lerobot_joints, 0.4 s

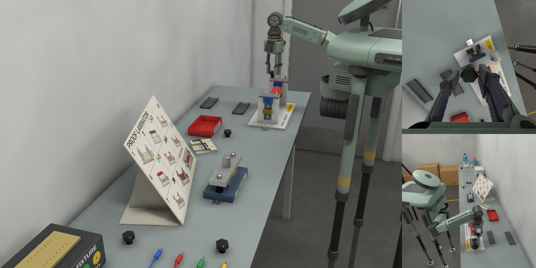R joints 78 111 -67 95 114 -110 -58, 642 -203 190, 0 0 -100, -99 11 0, 41. Torso joints 561. Base. Camera -362 1529 735, 59 -69 -41, -77 -64 -3
{"j1.pos": 77.8, "j2.pos": 110.5, "j3.pos": -66.5, "j4.pos": 94.7, "j5.pos": 114.0, "j6.pos": -110.3, "j7.pos": -58.0, "grip.pos": 34, "t1.pos": 560.8, "forward.pos": 0.0, "left.pos": 0.0, "turn_left.pos": 0.0}

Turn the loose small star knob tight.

{"j1.pos": 77.8, "j2.pos": 110.3, "j3.pos": -66.3, "j4.pos": 94.8, "j5.pos": 113.9, "j6.pos": -110.2, "j7.pos": -113.4, "grip.pos": 34, "t1.pos": 561.4, "forward.pos": 0.0, "left.pos": -0.1, "turn_left.pos": 0.0}
